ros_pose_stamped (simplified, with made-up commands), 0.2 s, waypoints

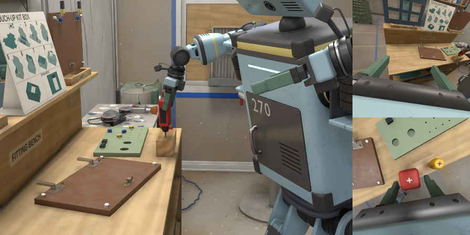R 159 -648 203, 19 -15 -97, -62 -79 0, 66. L 330 331 461, 61 -69 -39, -76 -66 -1, 110. Base. Camera 790 1025 600, -36 -90 -24, -93 37 0
right_pose: {position: {x: 0.1586, y: -0.6479, z: 0.2034}, orientation: {x: 0.939, y: -0.323, z: 0.115, w: 0.038}}
right_gripper: {position: 0.0660}
left_pose: {position: {x: 0.3304, y: 0.3310, z: 0.4614}, orientation: {x: 0.758, y: -0.348, z: 0.503, w: 0.226}}
left_gripper: {position: 0.1100}
base: {forward: 0.0000, left: 0.0000, turn_left: 0.000}

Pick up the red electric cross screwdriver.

right_pose: {position: {x: 0.1652, y: -0.6527, z: 0.2014}, orientation: {x: 0.940, y: -0.319, z: 0.116, w: 0.039}}
left_pose: {position: {x: 0.3302, y: 0.3312, z: 0.4607}, orientation: {x: 0.754, y: -0.349, z: 0.510, w: 0.224}}
base: {forward: 0.0001, left: 0.0004, turn_left: 0.000}
